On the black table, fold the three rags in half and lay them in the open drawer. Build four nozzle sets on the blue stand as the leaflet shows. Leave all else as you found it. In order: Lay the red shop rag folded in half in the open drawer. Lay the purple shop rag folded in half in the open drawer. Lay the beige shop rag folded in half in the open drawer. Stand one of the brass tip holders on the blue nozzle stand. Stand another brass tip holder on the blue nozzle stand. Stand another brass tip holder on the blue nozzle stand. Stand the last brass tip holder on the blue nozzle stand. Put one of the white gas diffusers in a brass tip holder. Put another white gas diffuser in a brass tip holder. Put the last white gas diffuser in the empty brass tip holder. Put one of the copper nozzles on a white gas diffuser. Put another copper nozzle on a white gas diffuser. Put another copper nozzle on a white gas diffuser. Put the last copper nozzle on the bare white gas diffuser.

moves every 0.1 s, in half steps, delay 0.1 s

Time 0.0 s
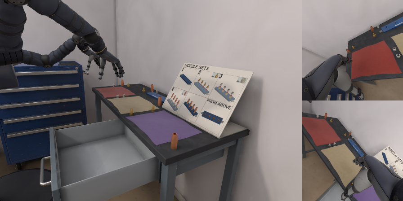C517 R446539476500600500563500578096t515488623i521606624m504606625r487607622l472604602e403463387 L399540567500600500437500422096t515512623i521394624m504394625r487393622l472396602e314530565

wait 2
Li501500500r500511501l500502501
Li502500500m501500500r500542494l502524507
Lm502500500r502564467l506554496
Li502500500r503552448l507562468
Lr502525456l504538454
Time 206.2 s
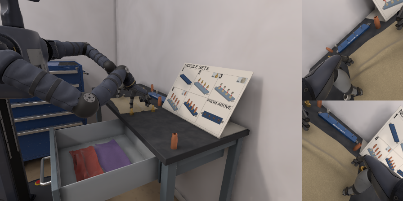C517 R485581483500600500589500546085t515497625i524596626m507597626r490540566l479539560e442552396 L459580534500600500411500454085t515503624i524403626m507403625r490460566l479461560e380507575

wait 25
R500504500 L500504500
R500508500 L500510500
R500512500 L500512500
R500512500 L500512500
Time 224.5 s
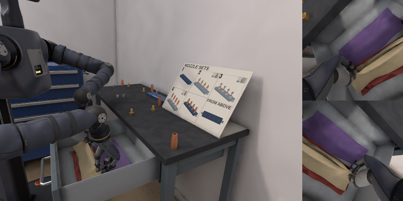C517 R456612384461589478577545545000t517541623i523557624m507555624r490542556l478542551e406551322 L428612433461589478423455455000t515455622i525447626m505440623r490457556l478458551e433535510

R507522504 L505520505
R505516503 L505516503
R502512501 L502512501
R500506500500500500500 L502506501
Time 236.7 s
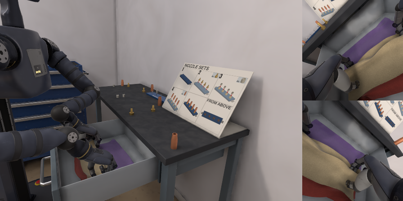C517 R457619387501600501586499550030t516522624i523566626m506568625r490541565l478539558e389547312 L430619431501600500413501450046t515484624i524423625m506423625r490459564l478461558e414568498

R500494500m500499500 L500494500i500492500l501500501
R500492500t499499500i500507500m500504500r500500502l501500502 L500492500r500501501
R500488500t499491500i500514500m500513500 L500486500
R500480500499500502500t499485500i500519500m500516501 L500480500499500502500e513486501
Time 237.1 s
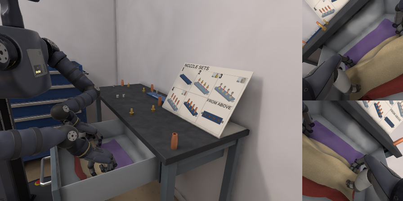C517 R457617386501600501586499550036t515520625i523571626m506572625r490541566l479539560e389545312 L430617431501600500413501450062t515491624i524415625m506415625r490460566l479461559e414568498

R500468500497500505500i500515500m500515500 L500470500e537460499
R502458499497500505500m500508500 L502458501497500505500e553440497
R502448499499500504500 L503448503e555430498
R500444500499500504500 L501446504497500505500e547434498
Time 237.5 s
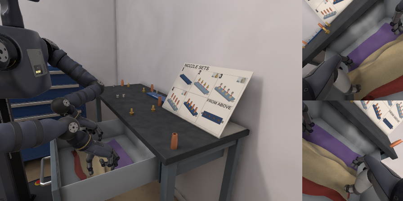C517 R457609386498600499586502550063t514508625i523586626m506586625r490541566l479539560e391541310 L430609431499600499413498450062t515492624i524415625m506415625r490460566l479461559e424557498

R500462500 L499464502e529456499
R500488500498500501500 L498486501
R500500500 L500498500
hold
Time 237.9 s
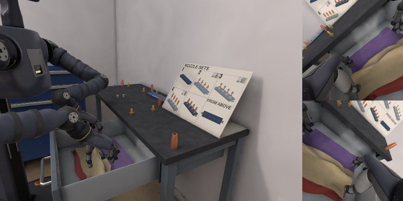C517 R457604386497600498586503550064t514507624i523586626m506586625r490541566l479539560e392539310 L430604432497600498413497450062t515492624i524415625m506415625r490460566l479461559e427551498

R499502498499500502500
R503508497494500510500
R505516495489500520500
R507520494486500524500
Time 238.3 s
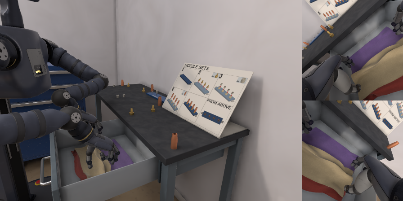C517 R457606385490599494586512550064t514507624i523586626m506586625r490541566l479539560e395541311 L430604432497600498414497450062t515492624i524415625m506415625r490460566l479461559e427551498

R507520496484500527500
R504518499484500525500
R502516499487500520500
R502518499493500512500
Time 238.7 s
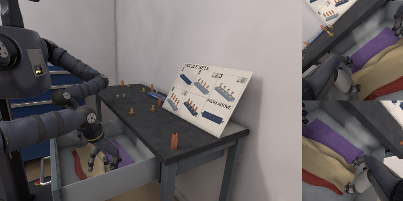C517 R457610384472595484582532548064t514507624i523586626m506586625r490541566l479539560e401547317 L430604432497600498414497450062t515492624i524415625m506415625r490460566l479461559e427551498

R502518499497500505500
R500516500
R498516501
R498516501
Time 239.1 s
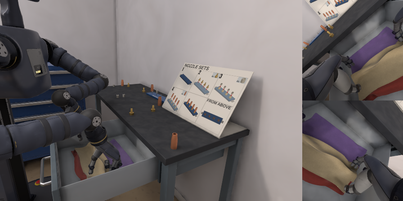C517 R457613384470594483581534547064t514507624i523586626m506586625r490541566l479539560e402549319 L430604432497600498414497450062t515492624i524415625m506415625r490460566l479461559e427551498

R500516500
R500510500
hold
hold
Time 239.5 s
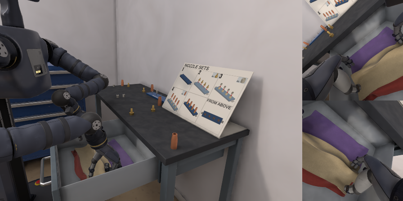C517 R457615384470594483581534547064t514507624i523586626m506586625r490541566l479539560e402550319 L430604432497600498414497450062t515492624i524415625m506415625r490460566l479461559e427551498

hold
R505498503
R507500504
R510500506
R510500506
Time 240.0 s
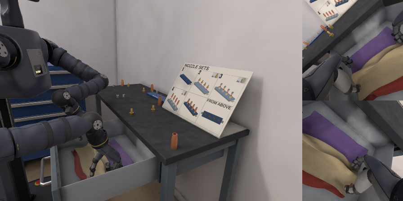C517 R458615385470594483581534547064t514507624i523586626m506586625r490541566l479539560e403551320 L430604432497600498414497450062t515492624i524415625m506415625r490460566l479461559e427551498

R510500506
R508500506
R508498506
R510498506
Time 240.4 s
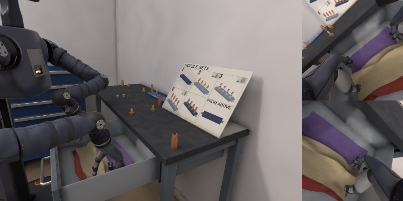C517 R460615386470594483581534547064t514507624i523586626m506586625r490541566l479539560e404552321 L430604432497600498414497450062t515492624i524415625m506415625r490460566l479461559e427551498

R510500506
R510500506
R510500506
R510500506
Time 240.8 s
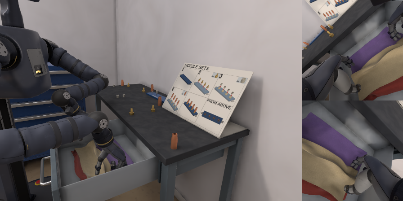C517 R462615387470594483581534547064t514507624i523586626m506586625r490541566l479539560e406553323 L430604432497600498414497450062t515492624i524415625m506415625r490460566l479461559e427551498

R508500506
R508500506
hold
R502500501
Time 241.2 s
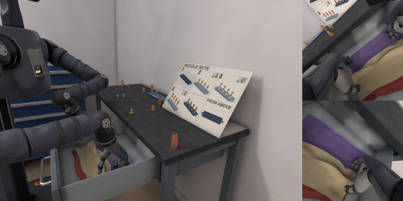C517 R464615388470594483581534547064t514507624i523586626m506586625r490541566l479539560e407554324 L430604432497600498414497450062t515492624i524415625m506415625r490460566l479461559e427551498

hold
hold
R493478498501500498500t501504500i500497500m500496500
R488460493504500493500t501512500i500489500m500488500
R485464489506500490500m500488500
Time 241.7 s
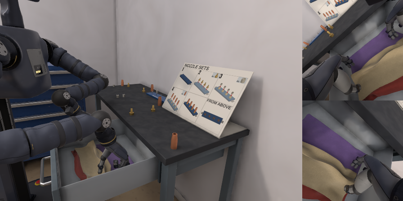C517 R464612388472594484582533547060t515509625i523585626m506584625r490541566l479539560e405552322 L430604432497600498414497450062t515492624i524415625m506415625r490460566l479461559e427551498

R478480487506500490500t500511500i500489500m500488500
R471492483508500490500t500503500m500495500
R461498477507500488500t500503500i500495500m500497500
R453502471509500485500t500503500m500499500
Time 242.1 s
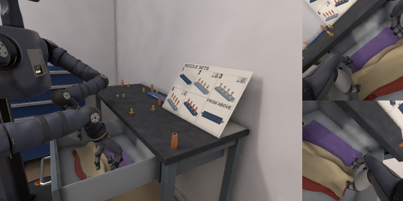C517 R459609385479597488584524549037t515520625i523572626m506572625r490541566l479539560e398545314 L430604432497600498414497450062t515492624i524415625m506415625r490460566l479461559e427551498

R451504471509500485500t500504499i500496499m500497499r500500499l500500499
R454506475509500487500t500502500i500499500m500499500r500499500
R463506478509500487500
R476506486506500490500
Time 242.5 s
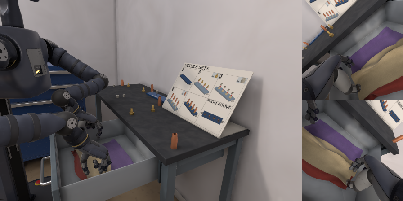C517 R449610380490599494586512550031t515523624i523569625m506570625r490540566l479539559e389532307 L430604432497600498413497450062t515492624i524415625m506415625r490460566l479461559e427551498

R488508493504500493500i500501500
R496512499
R498518499
R498522501
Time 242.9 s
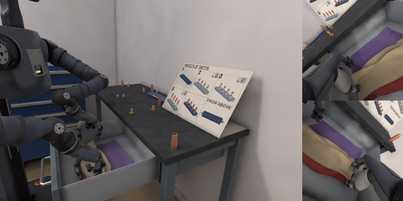C517 R447612378494600497586506550032t515523625i524570626m506570625r490540566l479539559e387531306 L430604432497600498414497450062t515492624i524415625m506415625r490460566l479461559e427551498

R498524499
R498526501501500498500
R498526501
R500516500
